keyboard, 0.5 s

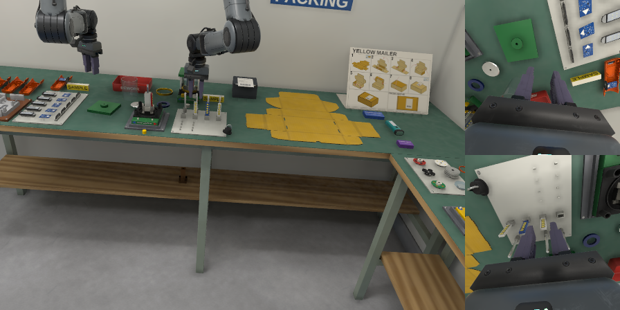R -101 581 1434, 0 100 0, -100 0 0, 30. L -551 551 1540, 0 100 0, -87 0 50, 34. Base. Camera 1501, 4 51 86, 100 -9 0

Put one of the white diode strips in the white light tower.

R> f35
